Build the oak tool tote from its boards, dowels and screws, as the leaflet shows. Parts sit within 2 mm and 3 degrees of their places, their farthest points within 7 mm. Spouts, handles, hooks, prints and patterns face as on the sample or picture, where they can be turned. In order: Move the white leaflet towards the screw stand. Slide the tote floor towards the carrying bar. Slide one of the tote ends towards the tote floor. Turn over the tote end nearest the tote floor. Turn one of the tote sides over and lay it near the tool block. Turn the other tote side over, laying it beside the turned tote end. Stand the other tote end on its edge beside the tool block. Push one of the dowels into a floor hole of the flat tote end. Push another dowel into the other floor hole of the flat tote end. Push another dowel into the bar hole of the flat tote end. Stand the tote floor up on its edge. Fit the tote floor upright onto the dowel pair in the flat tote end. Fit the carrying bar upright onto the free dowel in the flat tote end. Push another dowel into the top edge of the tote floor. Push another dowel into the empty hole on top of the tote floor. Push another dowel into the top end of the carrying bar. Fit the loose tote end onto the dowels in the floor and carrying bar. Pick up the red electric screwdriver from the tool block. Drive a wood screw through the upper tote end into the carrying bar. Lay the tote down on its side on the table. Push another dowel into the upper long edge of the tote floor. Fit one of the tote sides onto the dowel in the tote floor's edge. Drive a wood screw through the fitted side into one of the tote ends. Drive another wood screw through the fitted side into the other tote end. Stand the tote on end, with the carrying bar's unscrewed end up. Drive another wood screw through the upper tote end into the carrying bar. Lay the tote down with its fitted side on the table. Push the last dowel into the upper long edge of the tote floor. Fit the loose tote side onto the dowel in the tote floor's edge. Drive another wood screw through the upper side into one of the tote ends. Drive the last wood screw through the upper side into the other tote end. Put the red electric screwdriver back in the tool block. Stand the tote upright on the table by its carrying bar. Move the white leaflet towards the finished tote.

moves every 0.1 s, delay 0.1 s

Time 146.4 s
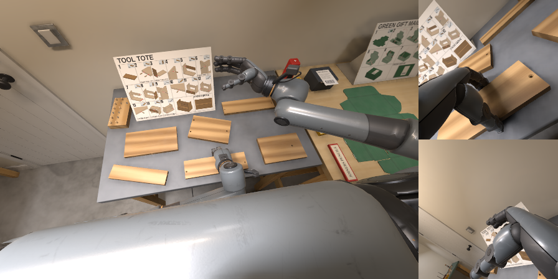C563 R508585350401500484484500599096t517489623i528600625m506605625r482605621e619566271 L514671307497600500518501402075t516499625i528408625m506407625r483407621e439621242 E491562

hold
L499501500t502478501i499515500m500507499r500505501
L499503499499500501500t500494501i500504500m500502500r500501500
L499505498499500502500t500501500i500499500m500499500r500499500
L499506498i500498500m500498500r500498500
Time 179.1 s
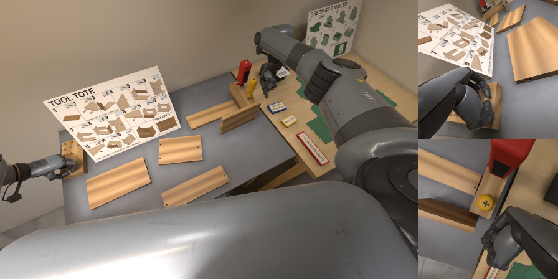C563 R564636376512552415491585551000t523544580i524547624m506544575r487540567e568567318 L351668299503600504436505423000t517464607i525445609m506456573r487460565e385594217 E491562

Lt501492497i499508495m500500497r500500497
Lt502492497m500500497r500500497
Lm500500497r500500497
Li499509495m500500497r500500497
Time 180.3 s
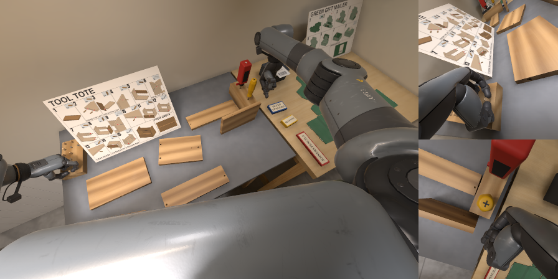C562 R564636376512552415491585551000t523544580i524547624m506544575r487540567e568567318 L351668299503600504436505424000t516466607i525443609m506456568r487460560e385594217 E491562

Lm500500504r500500504
Lt501504501m500500505r500500505
Lm500500504r500500504
Lm500500503r500500503
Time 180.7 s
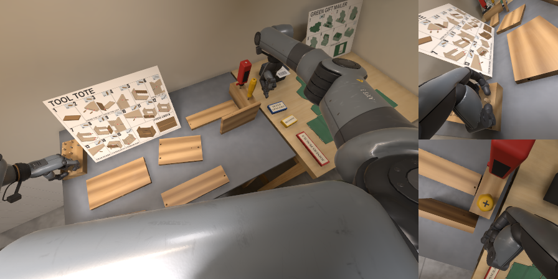C562 R564636376512552415491585551000t523544580i524547624m506544575r487540567e568567318 L351668299503600504436505424008t517471607i525437609m506456573r487460564e385594217 E491562

hold
hold
L497501500
L495502501
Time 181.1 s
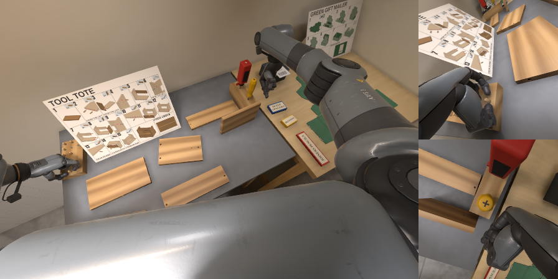C562 R564636376512552415491585551000t523544580i524547624m506544575r487540567e568567318 L351668299503600504436505424008t517471607i525437609m506456575r487460566e385594217 E491562

Lt500502501
hold
hold
hold
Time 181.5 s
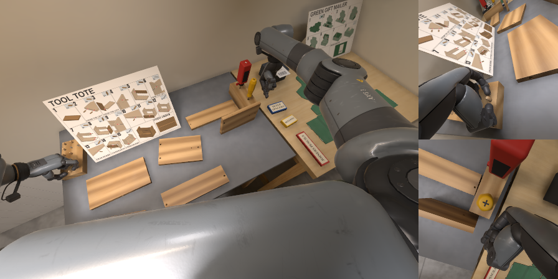C562 R564636376512552415491585551000t523544580i524547624m506544575r487540567e568567318 L350668299503600504436505423008t518471607i525437609m506456575r487460567e385594218 E491562

hold
hold
hold
L499500500t498502502
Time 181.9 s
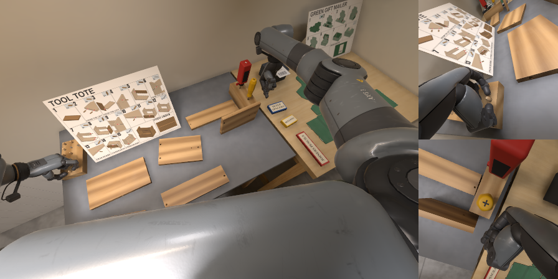C562 R564636376512552415491585551000t523544580i524547624m506544575r487540567e568567318 L350668299503600504436505423008t518471607i525437609m506456575r487460567e385594218 E491562

L499499499
Lt498502501
L499500499
hold
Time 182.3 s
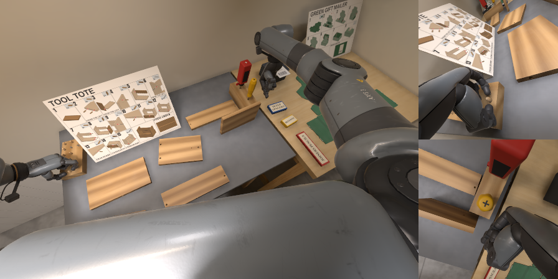C562 R564636376512552415491585551000t523544580i524547624m506544575r487540567e568567318 L350667299503600504436505423009t517472608i525437609m506456575r487460567e385593218 E491562

L499501500
Lt500501500
hold
Li500501500
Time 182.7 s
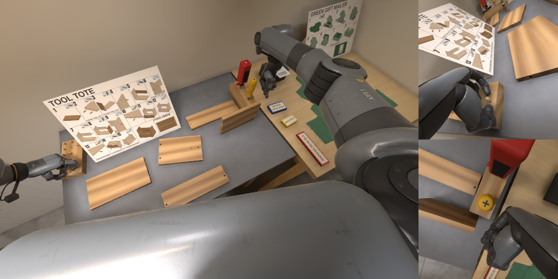C562 R564636376512552415491585551000t523544580i524547624m506544575r487540567e568567318 L349668299503600504436505423010t516473608i525437609m506456575r487460567e385593218 E491562

Lt501495500i500505500
hold
Li500505500
Li499505500
Lt500498500i500505500
